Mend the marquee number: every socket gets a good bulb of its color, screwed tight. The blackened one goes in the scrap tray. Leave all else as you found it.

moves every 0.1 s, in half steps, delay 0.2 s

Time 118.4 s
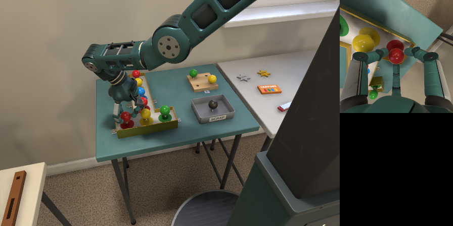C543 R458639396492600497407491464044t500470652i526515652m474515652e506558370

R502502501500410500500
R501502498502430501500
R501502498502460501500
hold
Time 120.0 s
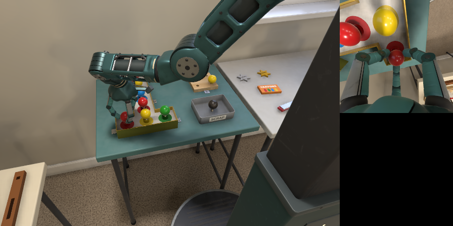C543 R458640396494600493440491420034t500475652i522512652m477513652e512563366

R500498500498600499500t500516493i481489490m520489490
R500500500500602500500t500518492i479488488m522487488
R500498500500602500500t500520491i476486486m525486486
R500498500498602499500t500521491i475486486m526486486
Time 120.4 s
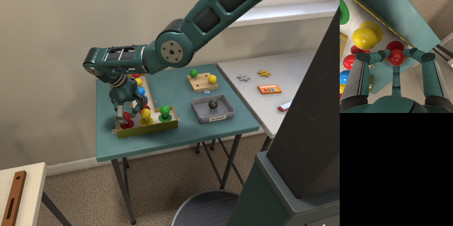C543 R458640396491600498402491480033t500475652i521512651m478513652e503555372

R500498500498602499500
R500498500500602500500t500521490
R500498500500602500500
R499498502499602502500
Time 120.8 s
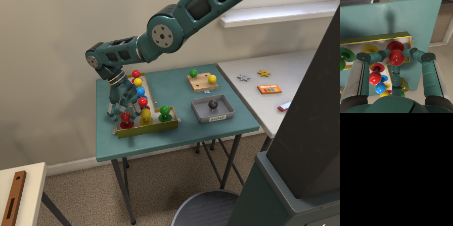C543 R458640396492600504411491545033t500475652i521512651m478513652e501551376

R499500502499602502500
R499500502499602502500
R499498502500602500500
R499498502500602500500
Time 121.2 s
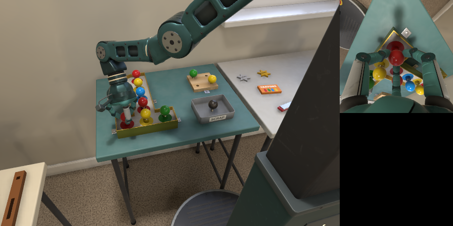C543 R458640396498600509476491597033t500476652i521512651m478513652e509557378

R499500502500602503500
R502498501500604503500m526486485
R502498501502602501500m526486485
R502500501502598501500m526487486
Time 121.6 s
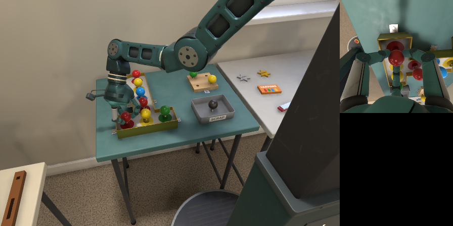C543 R458640396505600507550491586033t500475652i521512651m478513652e519565374

R502498501502586501500m526487485
R502498501500568503500i476486486m526487485
R500500500500540503500m526487486
Rm524488487
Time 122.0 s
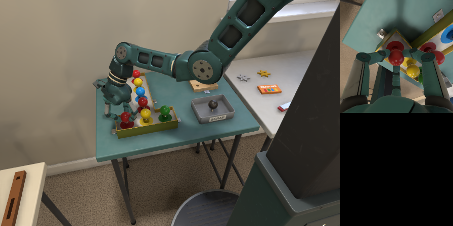C543 R458640396508600503591491541032t500475652i521512651m479512651e526570369

Rm524488488
Rm524488488
Rt500516493i481489491m518491492
Rt500506498i493496498m507497498
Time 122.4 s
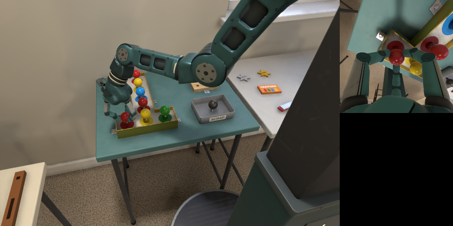C543 R458640396508600503593491536032t500475652i521512651m479512651e527570368

R502500501500504500500t500499500i501500500m499500500
R502494501t500499500
R502484501t500499500i501501500m499501500
R500466500t500499500i502501500m498501500
R503450500500498500500t500494500i505503500m495503500
